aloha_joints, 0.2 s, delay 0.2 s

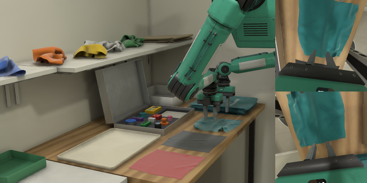R joints -20 43 -15 115 37 -80 -61, 317 -343 56, -1 8 -100, 100 -3 -1, 34. L joints 33 -3 -88 84 33 -84 -4, 322 -175 55, 0 -7 -100, -100 2 0, 34. Torso joints 843. Base. Camera -279 1518 585, 50 -84 -21, -87 -50 -4
[0.581, -0.051, -1.540, 1.469, 0.579, -1.472, -0.077, 0.31, -0.341, 0.743, -0.261, 2.010, 0.638, -1.392, -1.067, 0.31, 0.843, 0.000, 0.000, 0.000]

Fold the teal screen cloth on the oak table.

[0.560, -0.025, -1.551, 1.429, 0.563, -1.410, -0.102, 0.31, -0.312, 0.701, -0.309, 1.934, 0.598, -1.347, -1.081, 0.31, 0.843, 0.000, 0.000, 0.000]
